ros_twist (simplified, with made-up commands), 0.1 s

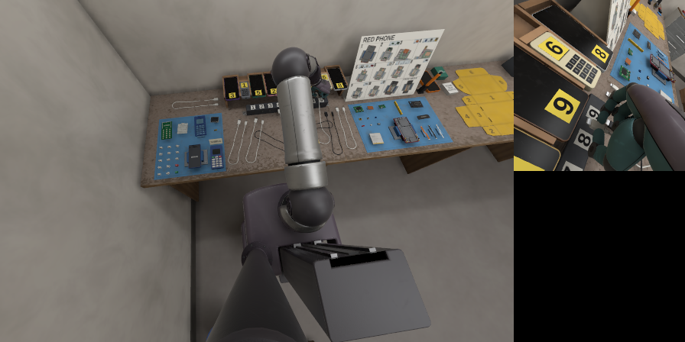R 658 -267 73, 3 0 -100, 0 -100 0, 1, tips 18 35 105, 19 58 108, 6 45 63, -10 43 56, -22 41 51. Base. Camera -1 146 792, 36 -5 -93, -13 -99 0

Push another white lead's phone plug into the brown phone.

twist: {linear: {x: 0.010, y: 0.000, z: -0.008}, angular: {x: -0.26, y: 0.04, z: -0.09}}
gripper: {position: 0.000}
thumb: {thumb_x: 0.000, thumb_y: 0.000, thumb_z: 0.000}
index: {index_x: 0.000, index_y: 0.000, index_z: 0.000}
middle: {middle_x: 0.000, middle_y: 0.000, middle_z: 0.000}
ring: {ring_x: 0.000, ring_y: 0.000, ring_z: 0.000}
little: {little_x: 0.000, little_y: 0.000, little_z: 0.000}
cmd_vel: {linear: {x: 0.000, y: 0.000}, angular: {z: 0.00}}
